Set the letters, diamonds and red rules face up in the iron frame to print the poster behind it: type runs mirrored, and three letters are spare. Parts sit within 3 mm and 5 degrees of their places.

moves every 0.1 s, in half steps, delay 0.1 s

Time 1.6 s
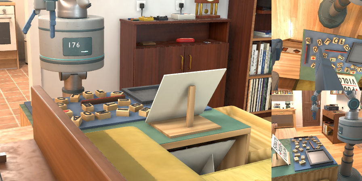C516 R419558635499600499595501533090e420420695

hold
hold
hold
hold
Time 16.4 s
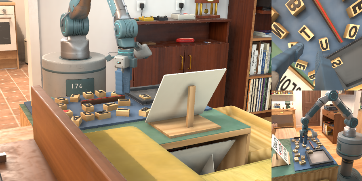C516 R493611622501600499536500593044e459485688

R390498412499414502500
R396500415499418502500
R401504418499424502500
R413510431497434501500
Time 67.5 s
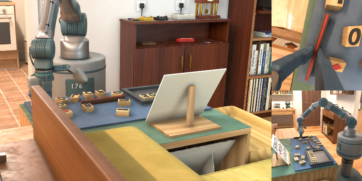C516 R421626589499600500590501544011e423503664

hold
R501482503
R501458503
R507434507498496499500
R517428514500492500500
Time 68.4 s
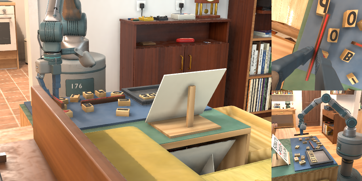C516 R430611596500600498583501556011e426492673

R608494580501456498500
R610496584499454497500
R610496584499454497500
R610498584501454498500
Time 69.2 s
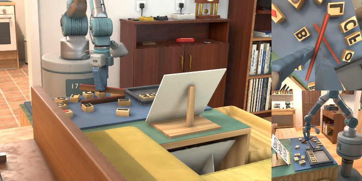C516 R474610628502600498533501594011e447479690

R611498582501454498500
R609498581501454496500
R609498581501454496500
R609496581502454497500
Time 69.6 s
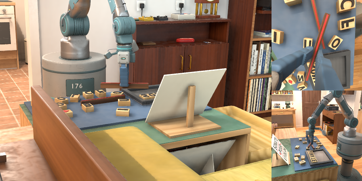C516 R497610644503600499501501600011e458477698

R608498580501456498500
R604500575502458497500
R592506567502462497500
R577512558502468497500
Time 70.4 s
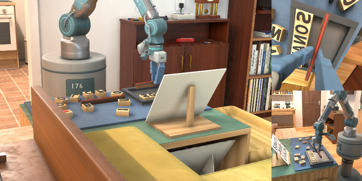C516 R529614667504600501456500590011e476481708

R499502502
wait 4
R497498501
R496498499
hold
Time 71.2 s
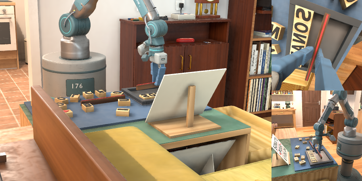C516 R530615668504600502456500590011e477481708

hold
hold
R497508501
R497520501498500499500
R497526501
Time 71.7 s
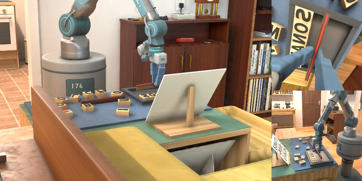C516 R529616667504600501456501590011e477482707

R499524502
R494514501
R491506499
R491504496499500502500
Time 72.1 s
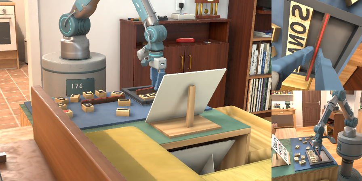C516 R529621667504600501456501590011e479484706

R496508499497500505500
R497512501497498508500
R497512501
R499506502499500502500
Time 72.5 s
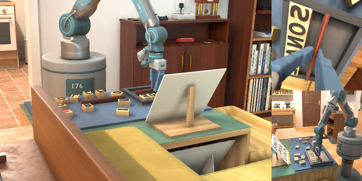C516 R528623667501600500455501589011e481486705

R499502502
hold
hold
hold
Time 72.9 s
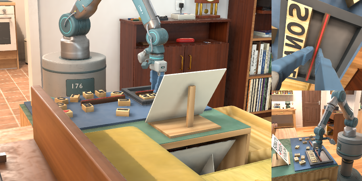C516 R529624667500600499456501590011e481486705

R497498501500500500510
R497498501500500500505
hold
hold
hold
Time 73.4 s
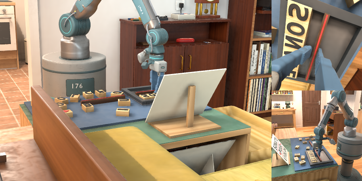C516 R528624667500600499456501590016e481486705

hold
R499488502
R498474503
R498466503
R498474503
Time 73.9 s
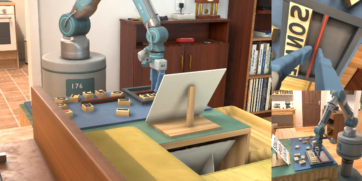C516 R528621667500600499456501590016e480485706

R498488503500500500540
R499494502500500500540
R497496501500500500540
R497496501500500500540
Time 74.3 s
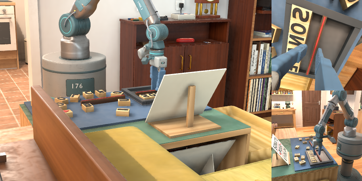C516 R528619668500600499456501590042e479483707

R497498501500500500536
hold
hold
hold
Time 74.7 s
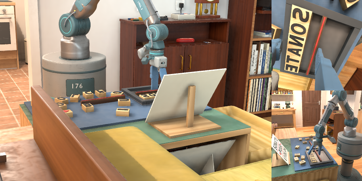C516 R528619667500600499456501590090e479484707

R499504502
R500516500
R502520494
R507512483
R510502473
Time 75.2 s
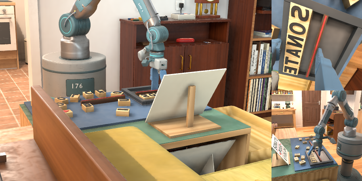C516 R529622667500600499456501590090e481485706

R512498470
R511498476
R505496484
R502496494
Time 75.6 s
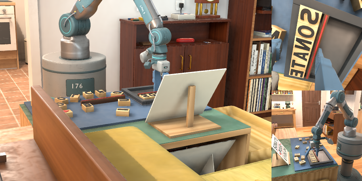C516 R531623661500600499456500590090e482488703

R499496497
hold
hold
R497478505
R496458507
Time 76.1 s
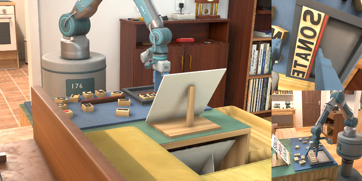C516 R532623661500600499456501590090e482489702

R502446494498498499500
R511452472500494500500
R528464435500490500500
R542478406500488500460
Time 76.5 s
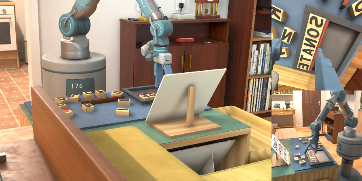C516 R533613657500600499453501588090e479485704

R552490384500486500460
R554500377501484498460
R548510390499486497500
R538516413497488498468
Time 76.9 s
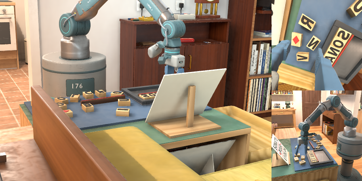C516 R543612634500600501445499583061e484498693

R527516441497492498500
R516514465
R507510483498498499500
R501506496
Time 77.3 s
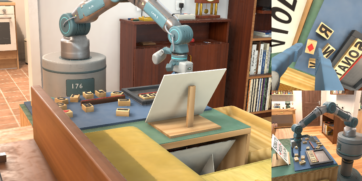C516 R549615623501600500441500581041e488511685

hold
hold
hold
R499510502498500499500
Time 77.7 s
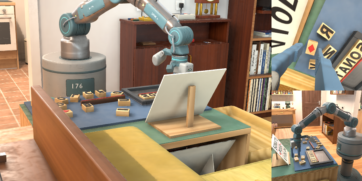C516 R549616623500600500440501580041e488512685

R497524501
R497532501
R498530499
R500520500
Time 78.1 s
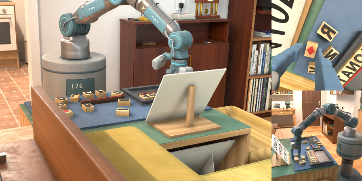C516 R549621622501600499440501580041e489514684

R500512500
R499504502
hold
hold
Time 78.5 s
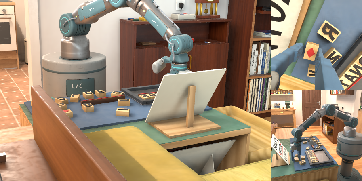C516 R549624622501600499440501580041e489517684

R497496501
hold
R497496501500500500483
hold
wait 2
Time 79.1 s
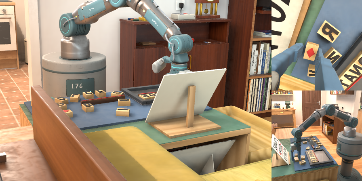C516 R549624622501600499440501580035e489516684

hold
hold
R499484502
R499462502
R497438508500506500500
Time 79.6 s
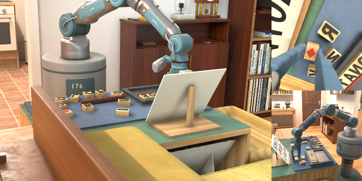C516 R549623622501600499440501580032e489516684

R497430519500516500500
R497436541500536500500
R495454566500560500500
R494472589500582500500
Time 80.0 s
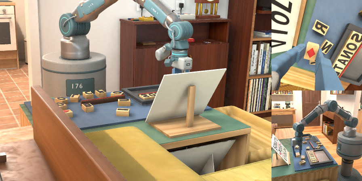C516 R549611628501600499455502589033e487507688

R493486605502596501500
R493494613502602501500
R493498613503604499500
R493498613501604498500
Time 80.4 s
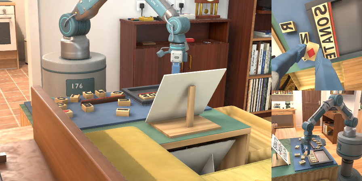C516 R548609651500600498530502596032e486492702

R494498608501600498500
R494502597500590500500
R495510580500574500500
R495516559501554498500
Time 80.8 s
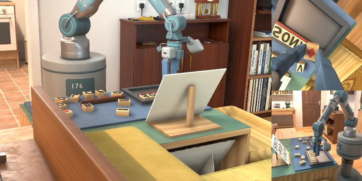C516 R547609669500600498577501564032e485487710

R495516540501536498500
R496510521501520498500
R498506511500508500500
R499502502
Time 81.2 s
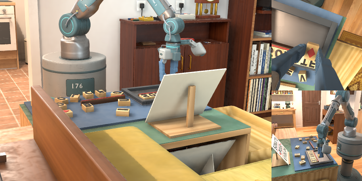C516 R547613676500600499590500544033e486485713

hold
R497498501
R499498502
hold
hold
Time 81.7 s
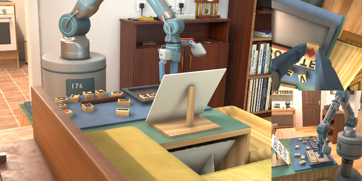C516 R547614676500600499590500544032e486486713

R497496501
R497498501
R497506501
R497516501
R498526503
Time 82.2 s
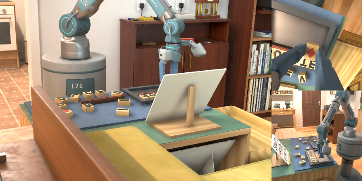C516 R547614676500600499590500545032e487486713

R499532502
R498530499
R501522496
R499512497
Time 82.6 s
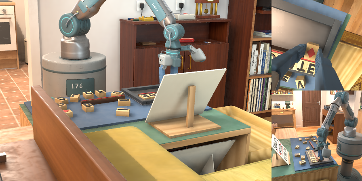C516 R547621676500600499590500545033e489489712

R500504500500502500510
R499498502500502500507
hold
R499498502
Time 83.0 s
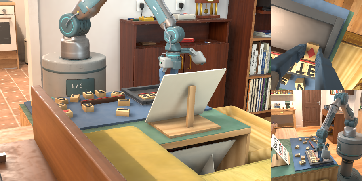C516 R548623676500600499590500544033e490491711

hold
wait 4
R499478502
R498458499
R496446488
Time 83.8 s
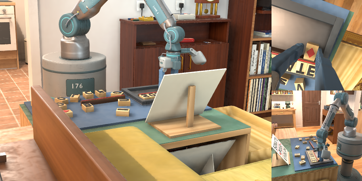C516 R548622676500600499590501544040e490490711

R493452471
R491464441501502498500
R485478416501504498500
R481490394500506500500
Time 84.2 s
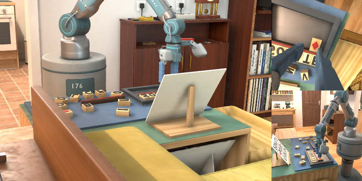C516 R547612668501600499590500543040e485488708

R480496381500506500500
R480498377500508500500
R478498376
R480498381497506501500
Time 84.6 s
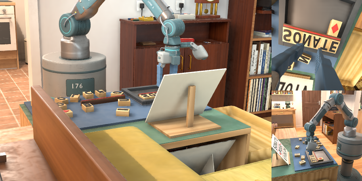C516 R543612647500600500592499539040e484493698

R481502387497506501500
R483508405498506499500
R485514424498504499500
R491516448
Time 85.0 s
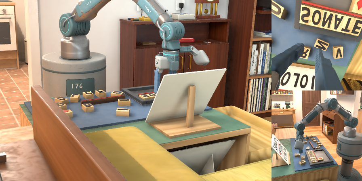C516 R539613624500600500593500536040e483504686

R494516470
R496510488
R498504496
hold
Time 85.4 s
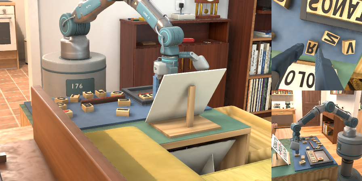C516 R538616616500600500594500535040e483510682

R499500502
hold
hold
R499510502500502500500
R499522502
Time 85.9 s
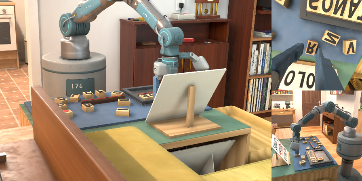C516 R538617616500600499594500535040e483510682

R496532502
R494528501
R494520501
R497512501
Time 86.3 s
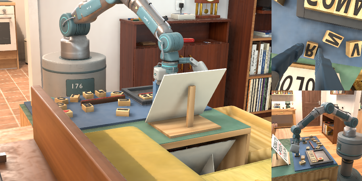C516 R538622616500600499594500534040e484513681

R497504501
hold
hold
hold
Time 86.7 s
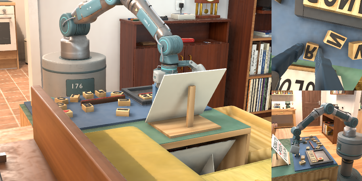C516 R538624616500600499594500534040e484514680

R499498502498500499485
hold
hold
R497496501
hold
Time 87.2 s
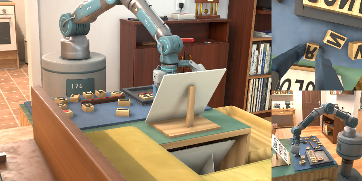C516 R538624616500600499594500534033e484514680

hold
R499484502
R499460502
R499438509
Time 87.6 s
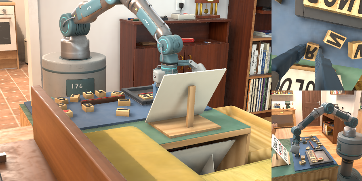C516 R538623616500600499594500534033e484513681

R496428524
R495436552502498501500
R493452584502494501500
R490472613502492501500
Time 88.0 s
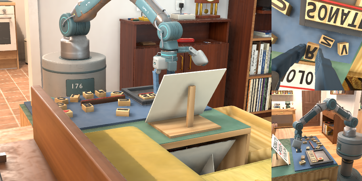C516 R538611623500600499594500535033e481504686

R491486635500492500500
R489494641500492500500
R490500639502492501500
R489504622503494499500
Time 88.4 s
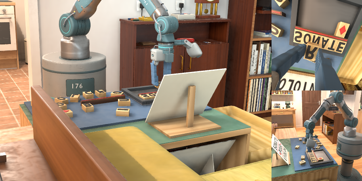C516 R536609649501600498592500540033e479489700

R491510602503494499500
R492514574
R496516550502498501500
R499514528
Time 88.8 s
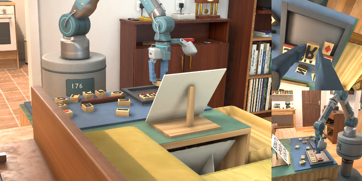C516 R535611668501600499590500543033e479482710

R497508512
R498502503
R497500501
hold
